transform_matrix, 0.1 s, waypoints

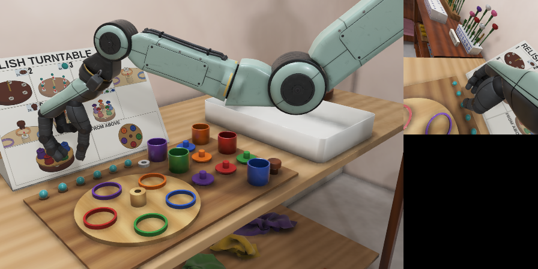R 707 408 898, -1 -1 -100, 85 53 -2, 24, tips 20 34 149, 31 78 150, 8 77 150, -14 48 80. Base. Camera 8 791 1245, 60 -70 -38, -76 -65 -1
matrix: -0.528 0.849 -0.013 0.707 0.849 0.528 -0.010 0.408 -0.002 -0.016 -1.000 0.898; gripper: 0.024; thumb: 0.020 0.034 0.149; index: 0.031 0.078 0.150; middle: 0.008 0.077 0.150; ring: -0.014 0.048 0.080
base: 0.000 0.000 0.000

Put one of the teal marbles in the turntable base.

matrix: -0.557 0.830 0.001 0.721 0.830 0.557 0.001 0.444 0.000 0.001 -1.000 0.878; middle: 0.008 0.077 0.149; ring: -0.014 0.048 0.079
